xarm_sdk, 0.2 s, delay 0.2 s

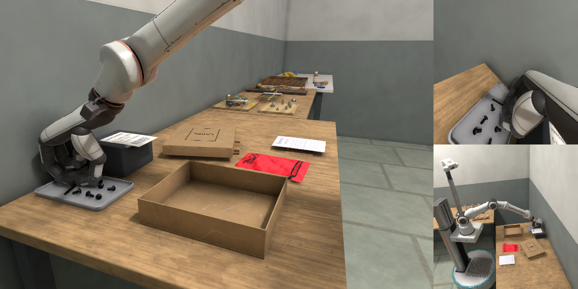R 855 282 2, 6 -5 -100, 90 43 3, 0, tips 24 56 154, 26 77 156, 9 61 93, -13 58 83, -30 57 75. Base. Camera 303 551 283, 54 -78 -33, -82 -57 1
arm.set_servo_cartesian([855.1, 281.7, 2.0, 178.2, 4.4, 115.6])
arm.set_gripper_position(0)
arm.move_thumb(24.3, 55.7, 154.4)
arm.move_index(26.4, 76.7, 155.8)
arm.move_middle(9.5, 61.2, 93.2)
arm.move_ring(-13.5, 57.5, 83.2)
arm.move_little(-30.2, 57.4, 75.3)
base.move(0.0, 0.0, 0.0)

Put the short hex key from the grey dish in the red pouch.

arm.set_servo_cartesian([849.7, 282.6, 26.0, 178.1, 4.4, 115.6])
arm.move_thumb(25.1, 60.0, 152.3)
arm.move_index(27.1, 73.5, 154.8)
arm.move_middle(9.5, 62.8, 89.5)
arm.move_ring(-14.3, 59.3, 80.0)
arm.move_little(-30.4, 58.9, 72.3)
base.move(-0.1, 0.0, 0.0)
